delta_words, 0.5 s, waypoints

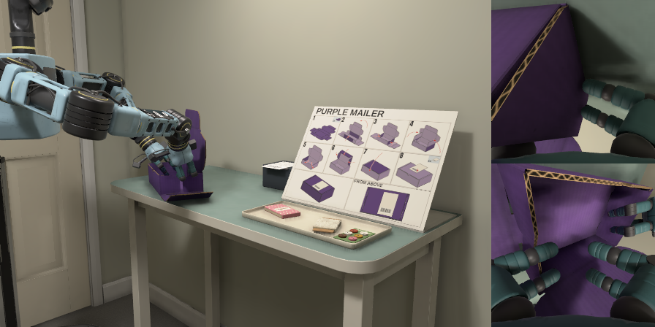R -202 261 1360, -4 72 69, -45 -63 63, 30, tips 18 -23 109, 19 23 109, -19 23 109, -19 -24 109. L -249 309 1508, 63 75 -19, -12 33 94, 23, tips 18 17 108, 19 -23 108, -19 -17 108, -19 18 109. Base. Camera 1126, 0 17 98, 100 0 0

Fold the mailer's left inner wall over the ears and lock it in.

R down 5 away 1 tipaway 1 tipleft 1 open 1t501498501i500500500m500500501r500494503 L right 4 up 1 away 1 tipnear 2 cw 1 tipleft 1 close 5t500499500i500504499m500504498r500497498 B500500500
